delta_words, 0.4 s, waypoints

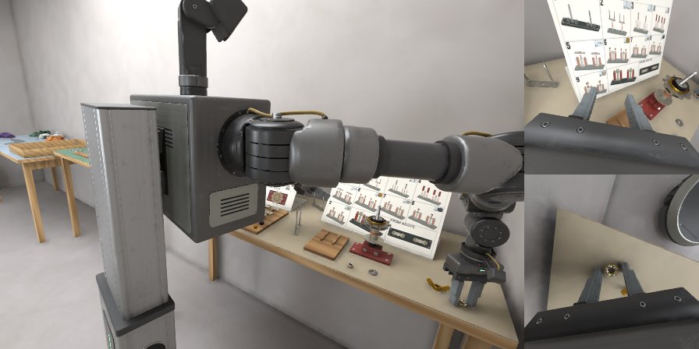R 548 472 559, 0 100 0, -100 0 3, 36. L 253 327 944, 85 49 18, 21 0 -98, 50. Base. Camera 488, 1 27 96, 100 -5 0

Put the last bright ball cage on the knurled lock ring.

R right 0 tipaway 0 close 23 L right 0 tipaway 0 B500500500
